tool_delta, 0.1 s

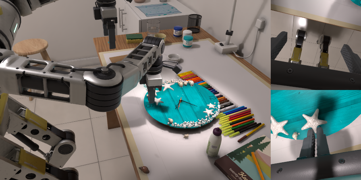R 53 539 702, 0 100 0, 12 0 -99, 6. L -98 351 819, 0 100 0, 27 0 -96, 110. Camera 589, -1 58 82, 100 1 0

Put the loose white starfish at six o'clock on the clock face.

R500500514501500499511 L500500500
